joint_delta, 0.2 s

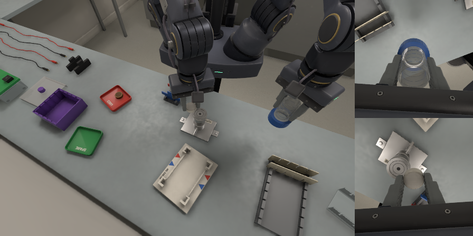R joints -39 42 -12 88 -11 60 8, 462 4 144, 0 0 -100, 46 -89 0, 32. L joints -44 29 -59 98 5 62 126, 447 258 186, 0 0 -100, -66 -75 0, 40. Torso joints 528. Base. Camera 771 76 579, -50 -19 -85, -28 96 -6

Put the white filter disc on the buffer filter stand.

R482527514499499482506494 L500500500500500500500494 B500500500
